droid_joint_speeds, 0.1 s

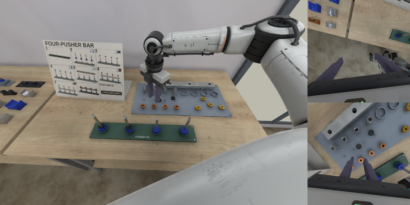R joints 97 34 -102 91 -84 82 -58, 498 -158 70, 0 0 -100, -91 -41 0, 38. L joints -12 118 22 97 118 -94 17, 392 442 257, 0 0 -100, 0 -100 0, 128. Torso joints 383. Base. Head -20 50. Camera 142 -27 480, 60 -22 -77, -34 -94 0

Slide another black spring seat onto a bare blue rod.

[-0.10, 0.12, -0.04, -0.30, -0.06, -0.06, -0.13, 0.70, 0.00, 0.00, 0.00, 0.00, 0.00, 0.00, 0.00, 0.00, 0.000, 0.000, 0.000, 0.00, 0.00, 0.00]
